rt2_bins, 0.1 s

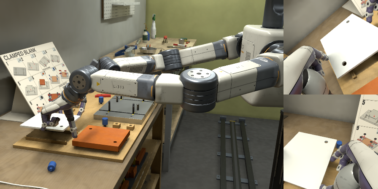R 776 95 77, 13 56 -82, 98 -22 1, 37, tips 14 11 124, 14 82 125, 6 43 74, -10 40 66, -21 40 59. L 774 257 75, 3 -6 -100, -96 29 -5, 70, tips 15 11 123, 15 -104 124, 7 -44 74, -10 -40 66, -22 -39 59. Base. Camera 493 1222 494, 2 -96 -29, -100 -3 3

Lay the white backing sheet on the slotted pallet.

0 128 128 131 128 128 128 160 128 128 128 128 128 128 128 128 128 128 128 128 128 128 128 128 128 132 128 128 128 69 128 128 128 128 128 128 128 128 128 128 128 128 128 128 128 128 128 128
